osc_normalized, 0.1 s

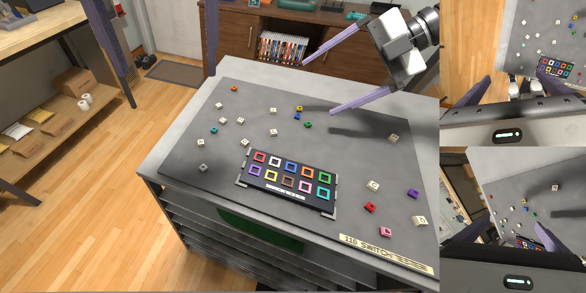R 558 -247 122, 11 68 -72, -60 -53 -59, 128. L 433 82 247, 0 0 -100, 0 -100 0, 128. Base. Head 0 52. Camera 145 0 412, 62 0 -79, 0 -100 0

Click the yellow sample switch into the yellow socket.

[0.010, 0.063, -0.034, -0.085, -0.007, 0.080, -1.00, 0.000, 0.000, 0.000, 0.000, 0.000, 0.000, -1.00, 0.000, 0.000, 0.000, 0.000, 0.000]
